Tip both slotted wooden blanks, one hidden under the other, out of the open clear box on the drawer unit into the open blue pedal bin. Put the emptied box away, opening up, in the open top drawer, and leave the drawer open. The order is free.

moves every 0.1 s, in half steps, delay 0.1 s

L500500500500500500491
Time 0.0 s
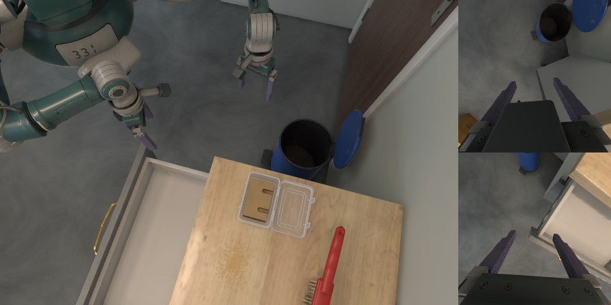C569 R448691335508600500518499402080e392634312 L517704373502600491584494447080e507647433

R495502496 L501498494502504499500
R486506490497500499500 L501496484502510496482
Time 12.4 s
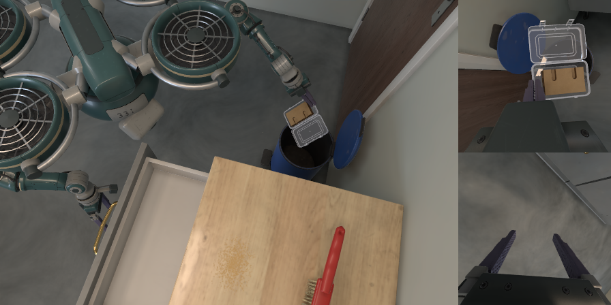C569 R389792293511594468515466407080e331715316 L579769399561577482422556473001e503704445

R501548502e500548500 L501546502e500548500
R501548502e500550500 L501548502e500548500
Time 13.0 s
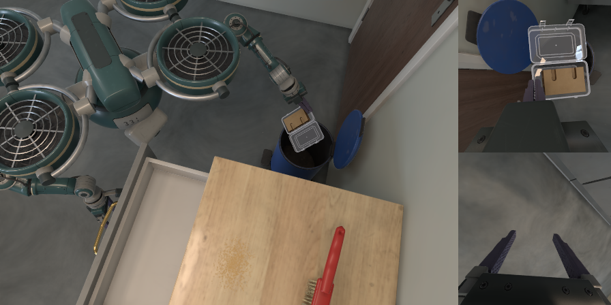C569 R390805293511594468515466407080e331729316 L579782399561577482422556473001e503719445

R500520500e498518501 L500518500e497520499
R500512500e500510500 L500512500
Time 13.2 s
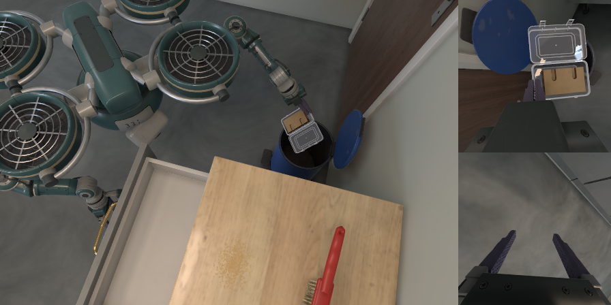C569 R389808293511594468515466407080e331733317 L579785399561577482422556473001e503722446

hold
hold
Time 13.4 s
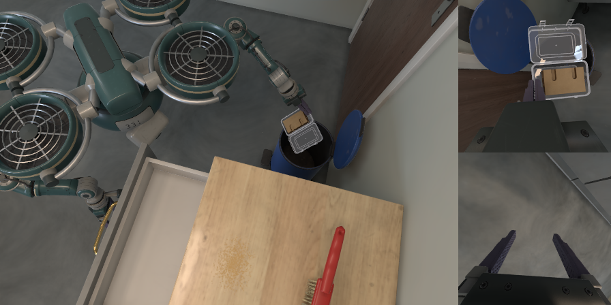C569 R389808293511594468515466407080e330734317 L579786399561577482422556473001e502724446

hold
L503498498501502497500
L508496494502502492500
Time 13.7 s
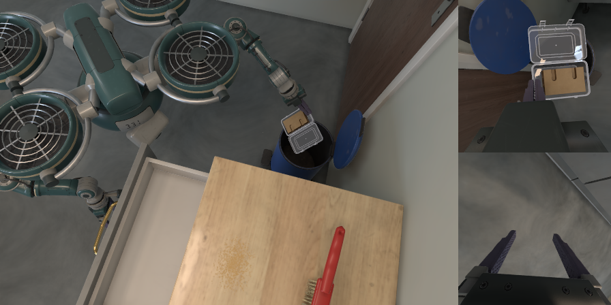C569 R389809293511594468515466407080e330734317 L579786399561577482422556473001e503724446

L517494489506504484500
L523492484507506475500
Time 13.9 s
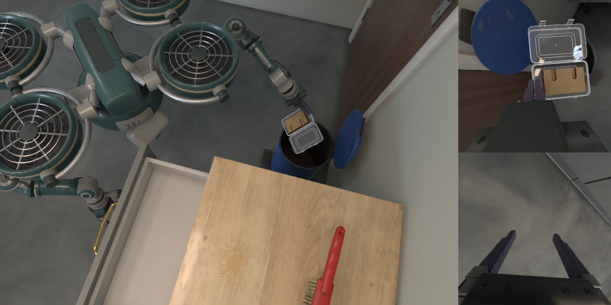C569 R389809293511594468515466407080e331734317 L579785398563575482423558474001e503724445

L527488479509508470500
L529484475510510464500
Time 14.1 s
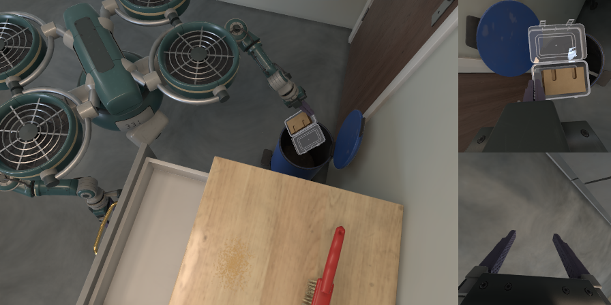C569 R389809293511594468515466407080e331734317 L582784397569571483428565477001e503725444

L532484476510510462500
L532488476510510462500
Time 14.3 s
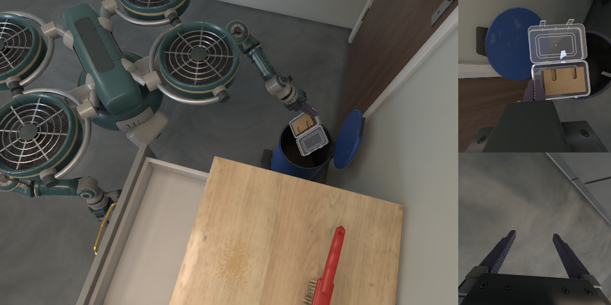C569 R389809293511594468515466407080e331734317 L585783394576562483435574481001e504726443

L532490476508510463500
L530492477507510461500
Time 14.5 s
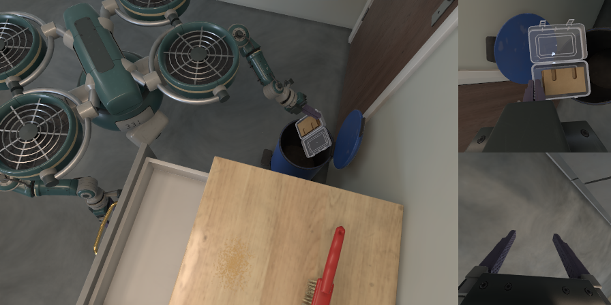C569 R389809293511594468515466407080e331734317 L588782392583552482445583486001e505728441

L529494478507510461500
L526494477508510458500
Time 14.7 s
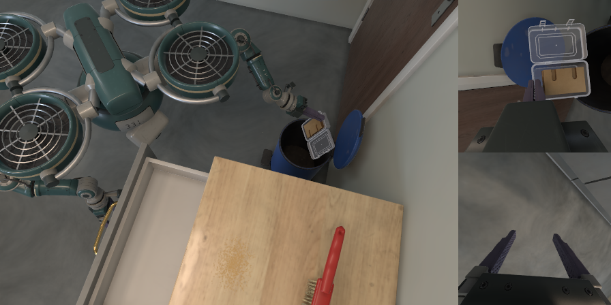C569 R389809293511594468515466407080e331734317 L591781390589541480457590490001e506730439

L519496482506510459500
L510498483507510461500
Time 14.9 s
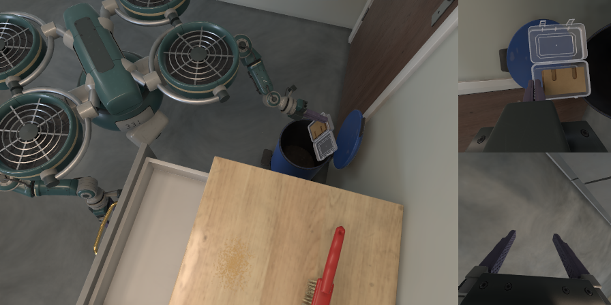C569 R389809293511594468515466407080e331734317 L594781387593528478470595494001e507734436

L501498487506510462500
L492500488505510461500
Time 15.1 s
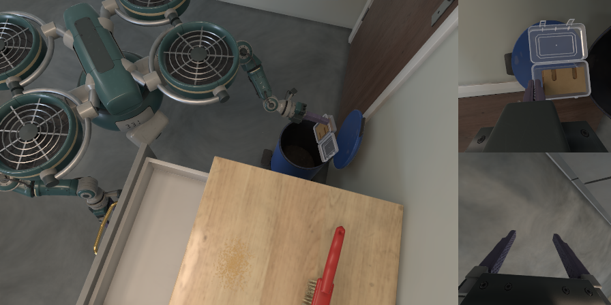C569 R389809293511594468515466407080e331734317 L595780386596516475483599497001e507738433

L480504492503510459500
L474504494502508460500
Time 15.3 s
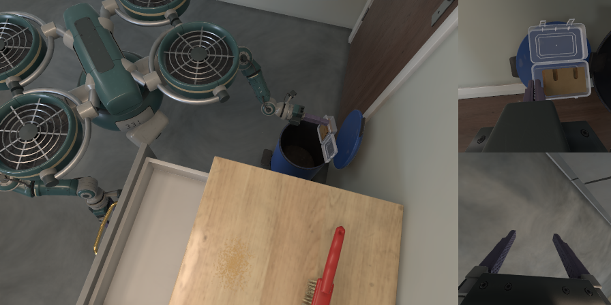C569 R389809293511594468515466407080e331734317 L595781385596503472497600499001e507742430

L471506496502508464500
L473506499501506470500
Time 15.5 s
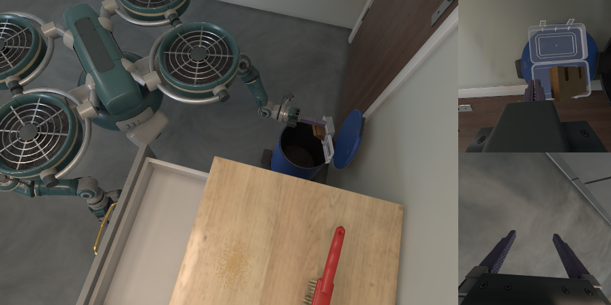C569 R389809293511594468515466407080e331734317 L592781384594489469511599500001e506747427

L478504500501506477500
L486502500503504486500
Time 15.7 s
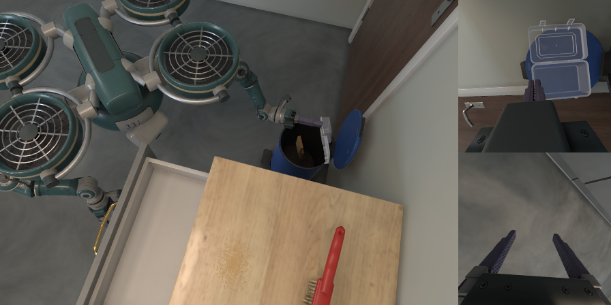C569 R389809293511594468515466407080e331734317 L589782384592479466522597500001e505752425

L493502500
hold
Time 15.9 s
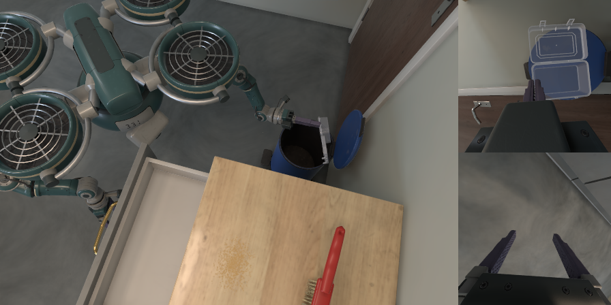C569 R389809293511594468515466407080e331734317 L587782384590474464528596500001e504754424

hold
L501500502499500498500
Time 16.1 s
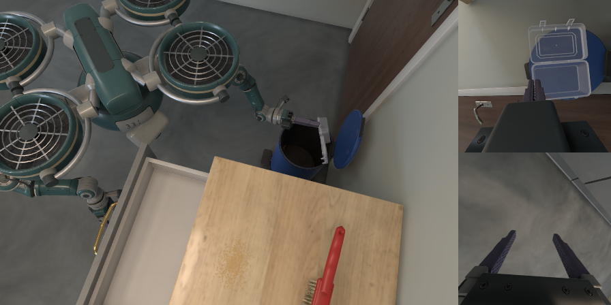C569 R390809293511594468515466407080e331734317 L587782384590474464528596501001e504754423

hold
L500500500
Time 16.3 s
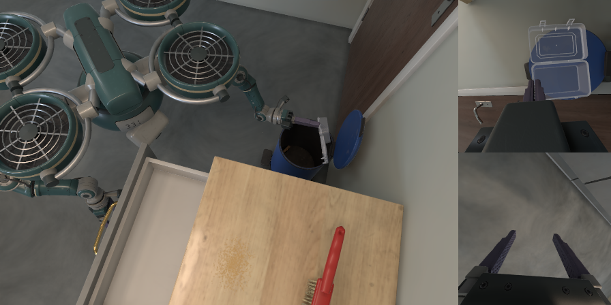C569 R390809293511594468515466407080e331734317 L587782384589473464529596500001e503755423

hold
hold
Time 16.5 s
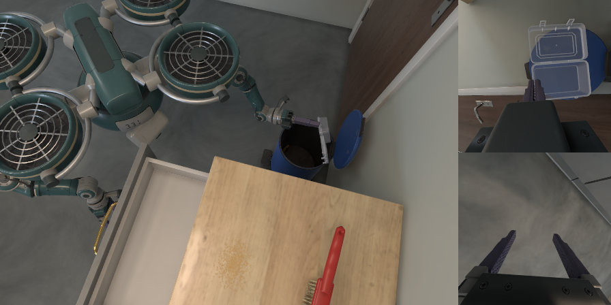C569 R389809293511594468515466407080e331734317 L587782384589473464529596500001e503755423

hold
hold
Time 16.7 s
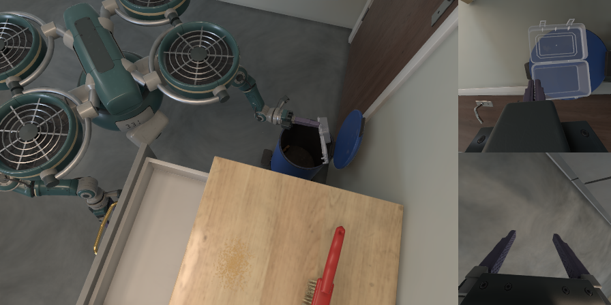C569 R390809293511594468515466407080e331734317 L587782384589473464529596500001e503755423

R500498500 L500498500
R500492500 L500492500
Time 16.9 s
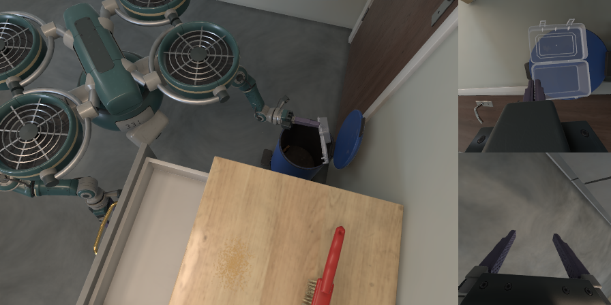C569 R390809293511594468515466407080e331734317 L587782384589473464529596500001e503755423

R500486500e500486500 L500484500e502482499
R500478500e502476499 L500478500e499476496
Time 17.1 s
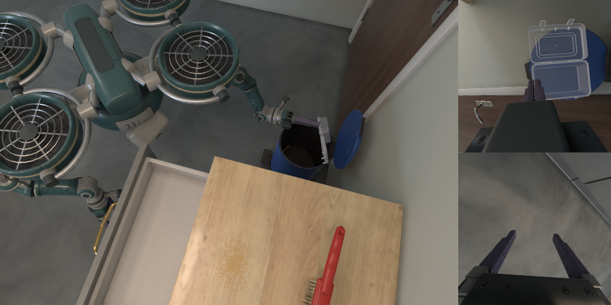C569 R389808293511594468515466407080e330734317 L587782384589473464529596500001e504754423

R502472499e502470499 L500472500e499470496
R501466497e500466500 L500466500e500466500
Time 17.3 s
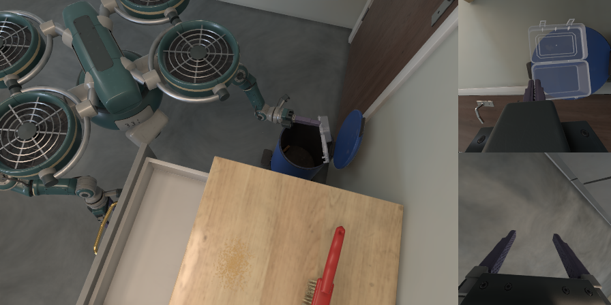C569 R389806293511594468515466407080e330731317 L587779384589473464529596500001e504752423

R500460500e500460500 L500458500e501458502
R500452500e498456501 L500452500e502452506
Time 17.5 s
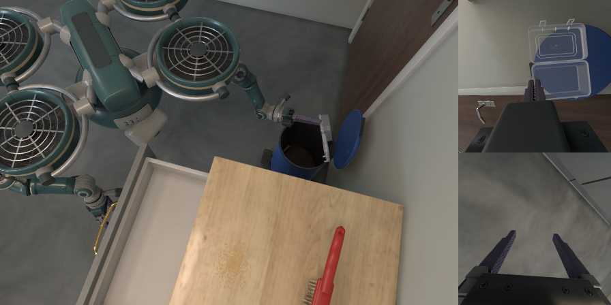C569 R390802293511594468515466407080e330728317 L587776384589473464529596500001e504748423

R500448500e498456501 L500448500e503450508
R500452500e498456501 L500452500e502452506
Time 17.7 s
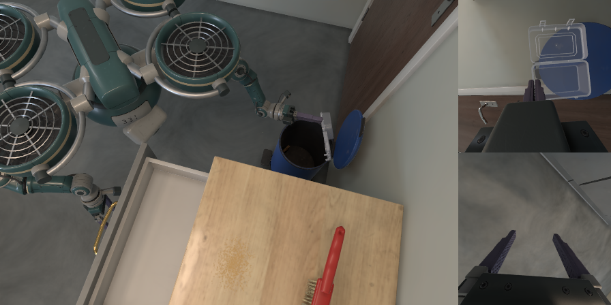C569 R389797293511594467515466407080e330723317 L587771384589473464529596500001e504743424

R500458500e500458500 L500458500e500458500
R500462500e500460500 L500460500e499460498
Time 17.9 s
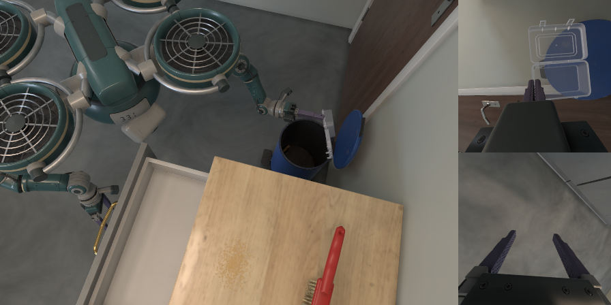C569 R389792293511594467515466407080e330719317 L587766384589473464529596500001e504738424

R500460500e500460500 L500460500e499460498
R501458502e500458500 L500458500e500456500
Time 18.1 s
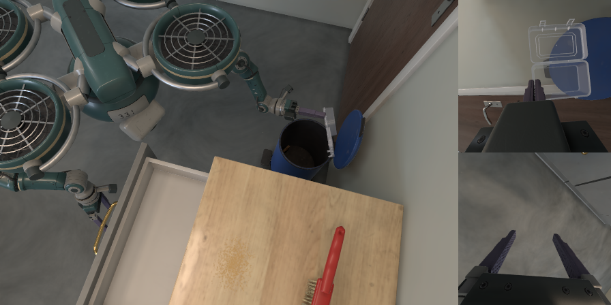C569 R389788293511594468515466407080e330715317 L587761384589473464529596500001e504734424

R501460502e500458500 L500458500e500458500
R500462500e502460499 L500460500e499460498
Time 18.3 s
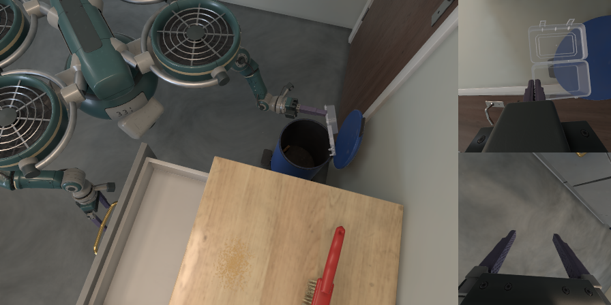C569 R389784293511594468515466407080e330710317 L587757384589473464529596500001e504730424

R500458500e500458500 L500458500e500458500
R500458500e500458500 L500458500e500458500
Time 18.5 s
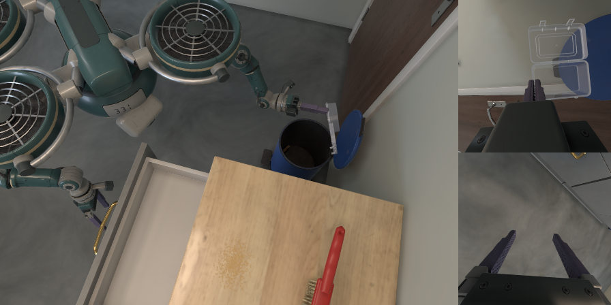C569 R389780293511594468515466407080e330706317 L587753384589473464529596500001e504726424

R500460500e500460500 L500460500e500460500
R500460500e500460500 L500460500e500460500
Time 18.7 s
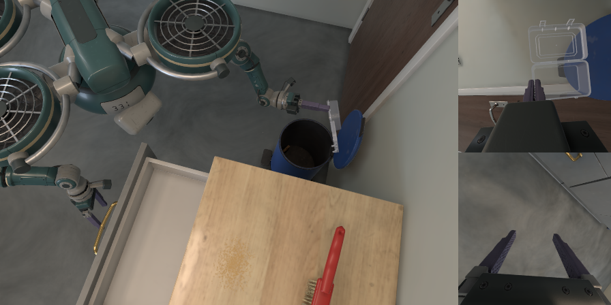C569 R389775293511594468515466407080e330702317 L587749384589473464529596500001e504721424

R500462500e500462500 L500462500e499464498
R500458500e500458500 L500458500e498458501
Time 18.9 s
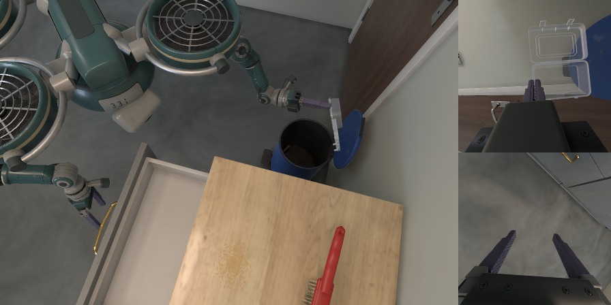C569 R389771293511594468515466407080e330698317 L587745384589473464529596500001e504717424

R500458500e500458500 L500458500e500458500
R500456500e500458500 L500456500e500456500
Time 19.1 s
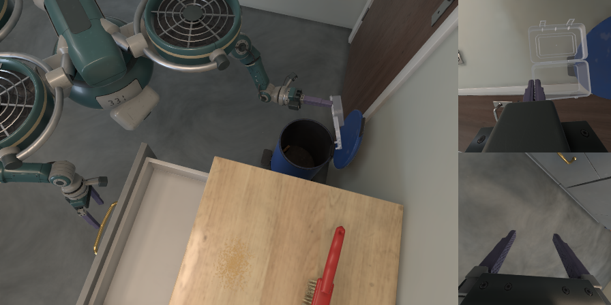C569 R389767293511594468515466407080e330693317 L587740384589473464529596500001e504713424

R500458500e500458500 L500458500e500458500
R500462500e502460499 L500462500e499462498
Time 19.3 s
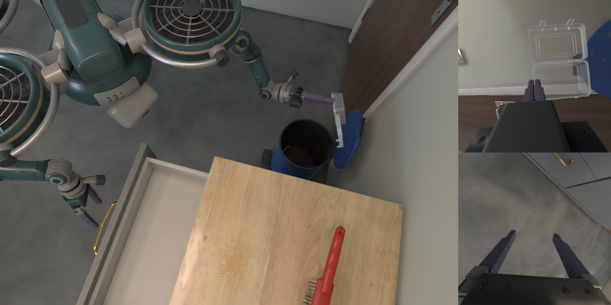C569 R389762293511594468515466407080e330689317 L587736384589473464529596500001e504709424

R500462500e502462499 L500462500e499462498
R500460500e500460500 L500460500e499460498
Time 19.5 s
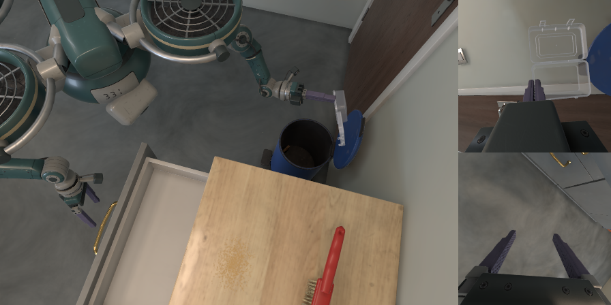C569 R389758293511594468515466407080e330685317 L587732384589473464529596500001e504704424

R500460500e500458500 L500458500e500458500
R500460500e500460500 L500460500e500460500
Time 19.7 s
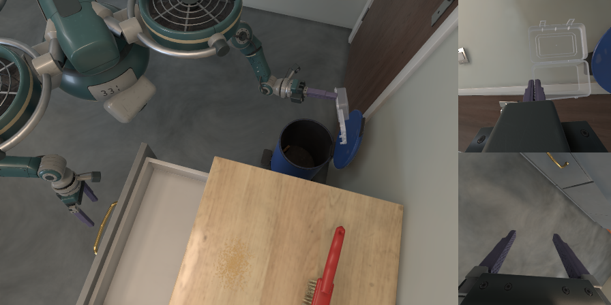C569 R389754293511594468515466407080e330681317 L587728384589473464529596500001e504700424

R500460500e500460500 L500460500e500460500
R500460500e500460500 L500460500e500460500
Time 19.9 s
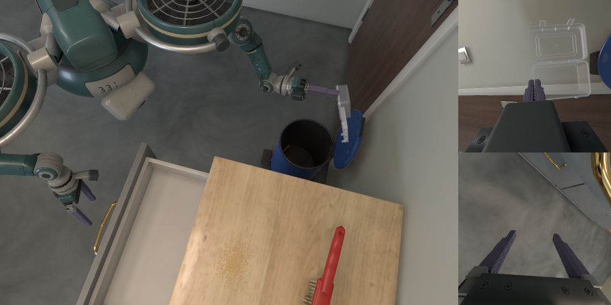C569 R389750293511594467515466407080e330676317 L587724384589473464529596500001e504696424

R500462500e500460500 L500460500e500460500
R502462499e500462500 L500460500e500462500
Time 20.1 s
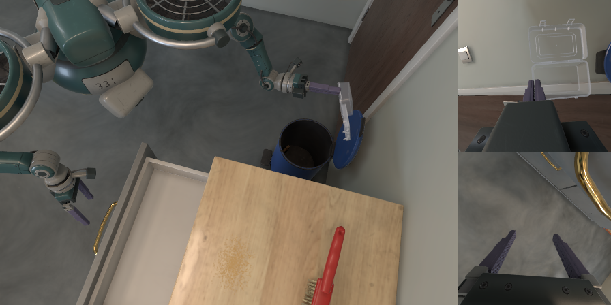C569 R389746293511594468515466407080e330672317 L587719384589473464529596500001e504692424

R502458499e500460500 L502458499e498458501
R500460500e500460500 L502460499e500460500
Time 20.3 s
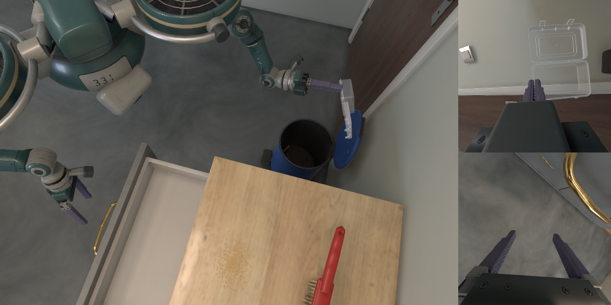C569 R389742293511594468515466407080e330668317 L587715384589473464529596500001e504688424

R500462500e500462500 L500462500e500462500
R500462500e500462500 L500462500e498462501
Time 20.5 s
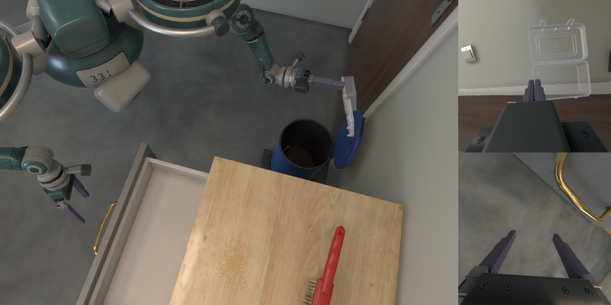C569 R390738293511594468515466407080e330664317 L587711384589473464529596500001e504684424

R500460500e500462500 L500460500e498460501
R500460500e500460500 L500460500e499460498
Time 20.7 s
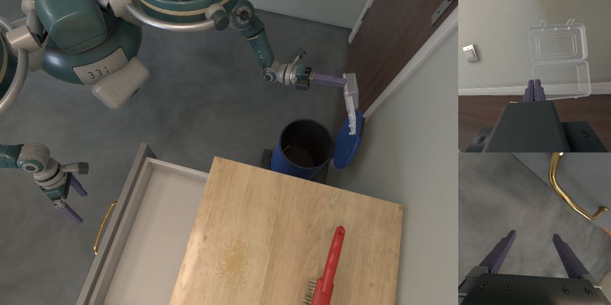C569 R390734293511594468515466407080e330660317 L587707384589473464529596500001e504680424

R500462500e500460500 L500460500e499460498
R500458500e500458500 L500458500e500458500
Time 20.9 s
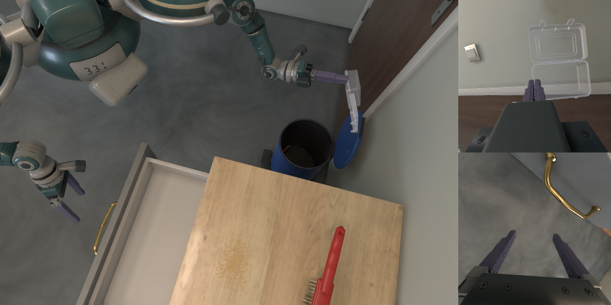C569 R390730293511594468515466407080e330656317 L587703384589473464529596500001e504676424

R500460500e500460500 L500460500e500460500
R500460500e500460500 L500460500e500460500
